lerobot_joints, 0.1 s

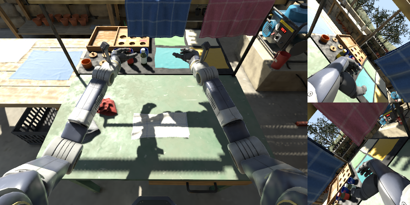R joints 19 44 -38 61 19 -23 100, 770 -126 1050, 64 75 -17, 72 -67 -19, 50, tips 15 15 124, 21 79 125, 4 79 126, -13 80 121, -28 81 109. L joints 16 43 -35 62 17 -24 100, 767 112 1051, 64 -75 -18, -73 -66 19, 50, tips 15 -14 124, 21 -79 125, 4 -79 125, -13 -80 122, -28 -81 110. Torso joints 640. Base. Head 0 52. Camera 110 0 1494, 61 0 -79, 0 -100 0
{"right_j1.pos": 18.6, "right_j2.pos": 44.4, "right_j3.pos": -37.8, "right_j4.pos": 61.1, "right_j5.pos": 18.9, "right_j6.pos": -22.6, "right_j7.pos": 99.7, "right_grip.pos": 52, "right_thumb_x.pos": 14.9, "right_thumb_y.pos": 14.6, "right_thumb_z.pos": 124.4, "right_index_x.pos": 20.7, "right_index_y.pos": 79.2, "right_index_z.pos": 125.5, "right_middle_x.pos": 4.1, "right_middle_y.pos": 79.4, "right_middle_z.pos": 125.8, "right_ring_x.pos": -12.9, "right_ring_y.pos": 79.6, "right_ring_z.pos": 121.2, "right_little_x.pos": -27.7, "right_little_y.pos": 81.5, "right_little_z.pos": 108.9, "left_j1.pos": 16.2, "left_j2.pos": 43.5, "left_j3.pos": -35.4, "left_j4.pos": 62.1, "left_j5.pos": 16.8, "left_j6.pos": -23.8, "left_j7.pos": 99.9, "left_grip.pos": 52, "left_thumb_x.pos": 15.4, "left_thumb_y.pos": -14.0, "left_thumb_z.pos": 123.9, "left_index_x.pos": 21.1, "left_index_y.pos": -78.8, "left_index_z.pos": 124.9, "left_middle_x.pos": 4.2, "left_middle_y.pos": -79.3, "left_middle_z.pos": 125.2, "left_ring_x.pos": -12.6, "left_ring_y.pos": -80.1, "left_ring_z.pos": 121.9, "left_little_x.pos": -27.7, "left_little_y.pos": -81.3, "left_little_z.pos": 109.5, "t1.pos": 640.4, "forward.pos": 0.0, "left.pos": 0.0, "turn_left.pos": 0.0, "pan.pos": 0.0, "tilt.pos": 52.0}

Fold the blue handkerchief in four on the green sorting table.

{"right_j1.pos": 14.8, "right_j2.pos": 47.6, "right_j3.pos": -35.6, "right_j4.pos": 53.6, "right_j5.pos": 16.7, "right_j6.pos": -15.6, "right_j7.pos": 101.1, "right_grip.pos": 52, "right_thumb_x.pos": 14.9, "right_thumb_y.pos": 14.8, "right_thumb_z.pos": 124.4, "right_index_x.pos": 20.7, "right_index_y.pos": 79.2, "right_index_z.pos": 125.4, "right_middle_x.pos": 4.1, "right_middle_y.pos": 79.1, "right_middle_z.pos": 125.7, "right_ring_x.pos": -12.9, "right_ring_y.pos": 79.3, "right_ring_z.pos": 121.2, "right_little_x.pos": -27.6, "right_little_y.pos": 81.1, "right_little_z.pos": 108.7, "left_j1.pos": 12.4, "left_j2.pos": 46.6, "left_j3.pos": -32.9, "left_j4.pos": 54.8, "left_j5.pos": 14.2, "left_j6.pos": -16.9, "left_j7.pos": 101.3, "left_grip.pos": 52, "left_thumb_x.pos": 15.4, "left_thumb_y.pos": -14.0, "left_thumb_z.pos": 123.9, "left_index_x.pos": 21.1, "left_index_y.pos": -78.8, "left_index_z.pos": 124.9, "left_middle_x.pos": 4.2, "left_middle_y.pos": -79.3, "left_middle_z.pos": 125.1, "left_ring_x.pos": -12.6, "left_ring_y.pos": -79.6, "left_ring_z.pos": 121.9, "left_little_x.pos": -27.7, "left_little_y.pos": -81.5, "left_little_z.pos": 109.5, "t1.pos": 640.8, "forward.pos": -0.1, "left.pos": 0.0, "turn_left.pos": 0.0, "pan.pos": 0.0, "tilt.pos": 51.9}
